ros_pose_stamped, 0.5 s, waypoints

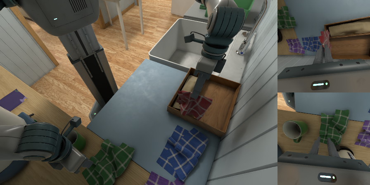R 571 -245 108, -1 0 -100, 92 38 -1, 31. L 637 240 206, 9 -21 -97, -38 90 -23, 9. Base. Camera 802 -78 669, -54 25 -81, 55 83 -11
right_pose: {position: {x: 0.5713, y: -0.2446, z: 0.1080}, orientation: {x: -0.555, y: -0.832, z: 0.002, w: 0.003}}
right_gripper: {position: 0.0307}
left_pose: {position: {x: 0.6372, y: 0.2405, z: 0.2062}, orientation: {x: -0.197, y: 0.973, z: -0.114, w: 0.026}}
left_gripper: {position: 0.0090}
base: {forward: 0.0000, left: 0.0000, turn_left: 0.000}

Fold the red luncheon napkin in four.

right_pose: {position: {x: 0.5712, y: -0.2450, z: 0.1082}, orientation: {x: -0.555, y: -0.832, z: -0.002, w: 0.001}}
left_pose: {position: {x: 0.5646, y: 0.1357, z: 0.2003}, orientation: {x: -0.195, y: 0.972, z: -0.129, w: 0.026}}
left_gripper: {position: 0.0052}
base: {forward: 0.0000, left: 0.0000, turn_left: -0.001}
